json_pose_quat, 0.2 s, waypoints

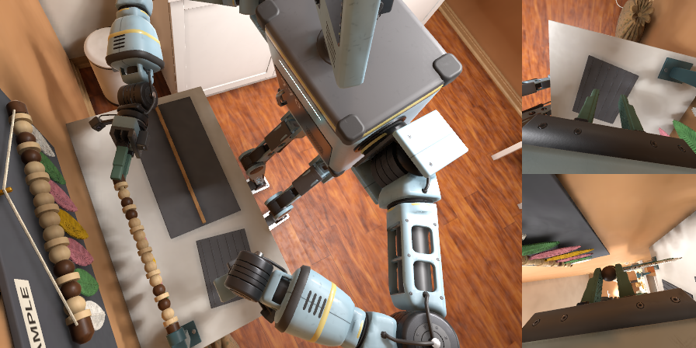R 573 -42 215, 57 82 2, 0 3 -100, 24. L 445 280 106, -1 1 -100, 99 -10 -1, 36. Base. Camera 549 265 919, -34 -22 -92, -84 51 19
{"right": {"position": [0.573, -0.042, 0.215], "rotation": [0.683, -0.666, 0.215, -0.210], "gripper": 0.024}, "left": {"position": [0.445, 0.280, 0.106], "rotation": [0.008, -0.743, -0.670, 0.000], "gripper": 0.036}, "base": [0.000, 0.000, 0.000]}

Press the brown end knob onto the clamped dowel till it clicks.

{"right": {"position": [0.567, -0.036, 0.216], "rotation": [0.684, -0.668, 0.210, -0.205], "gripper": 0.000}, "left": {"position": [0.444, 0.281, 0.107], "rotation": [0.007, -0.743, -0.670, 0.000]}}
